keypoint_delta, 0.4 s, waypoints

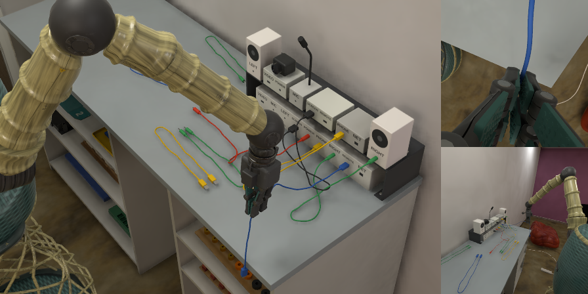R 34 1188 1052, -9 99 -10, 72 0 -69, 3. Base. Camera 2202, -3 68 73, 100 4 0

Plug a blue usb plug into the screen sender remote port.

R523449564503500494498500501 B500500500
